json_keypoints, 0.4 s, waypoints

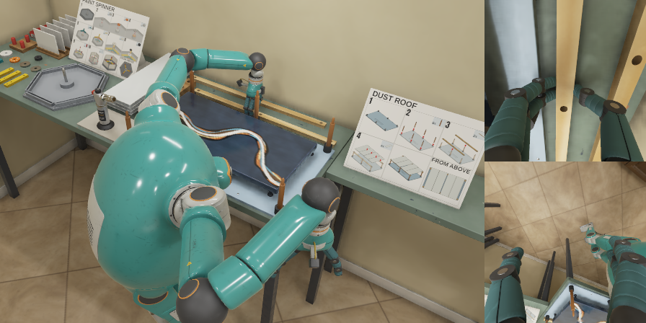R 216 -442 1135, 0 0 -100, -93 37 0, 126, tips 0 -75 146, 12 74 147, -12 74 147. L 491 514 879, -1 0 -100, 80 60 0, 20, tips 0 19 145, 12 -19 146, -12 -19 146. Base. Camera -172 -975 2000, 29 70 -65, 93 -36 3
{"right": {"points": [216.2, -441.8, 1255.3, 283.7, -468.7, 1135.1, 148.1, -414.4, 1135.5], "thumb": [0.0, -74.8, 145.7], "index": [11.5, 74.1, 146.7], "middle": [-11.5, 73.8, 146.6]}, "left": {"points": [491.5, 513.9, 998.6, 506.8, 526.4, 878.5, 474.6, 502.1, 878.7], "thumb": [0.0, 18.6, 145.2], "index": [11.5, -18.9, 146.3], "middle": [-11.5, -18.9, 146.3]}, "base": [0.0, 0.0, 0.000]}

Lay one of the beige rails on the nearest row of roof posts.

{"right": {"points": [216.2, -442.0, 1255.5, 283.8, -468.9, 1135.4, 148.2, -414.7, 1135.7], "index": [11.5, 74.2, 146.4], "middle": [-11.5, 73.1, 146.5]}, "left": {"points": [501.4, 499.3, 1142.0, 511.2, 507.3, 1022.0, 490.7, 491.8, 1022.0], "thumb": [0.0, 0.2, 137.1], "index": [11.5, -3.9, 140.8], "middle": [-11.5, -3.8, 141.0]}}
